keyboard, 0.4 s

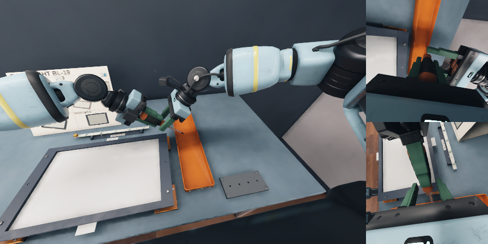R -78 327 327, -64 76 -11, -18 -1 98, 47. L -98 313 324, 71 69 13, 68 -73 13, 29. Base. Head -10 45. Camera 491, 0 70 71, 100 0 0

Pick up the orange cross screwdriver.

R> d2 r3 w1 z16 L> x29
